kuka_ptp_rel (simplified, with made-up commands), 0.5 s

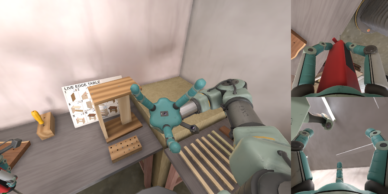R joints 87 54 -113 131 4 111 33, 241 -163 1400, -48 32 82, 76 -33 57, 135, tips 0 -76 147, 66 38 146, -65 38 146. L joints 111 55 -120 111 -109 88 -95, 456 309 1081, 0 0 -100, -51 -86 0, 39, tips 0 25 145, 21 -16 146, -30 -10 146. Torso joints 497. Base. Head -27 36. Camera 104 -40 1548, 72 -37 -59, -46 -89 0

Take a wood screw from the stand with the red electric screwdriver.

R: PTP_REL {A1 -0.04, A2 0.21, A3 0.01, A4 0.05, A5 -0.16, A6 0.11, A7 0.06}
R: GRIP(135.4)
L: PTP_REL {A1 -0.15, A2 -0.32, A3 0.13, A4 -0.13, A5 0.04, A6 -0.06, A7 0.23}
L: GRIP(24.5)
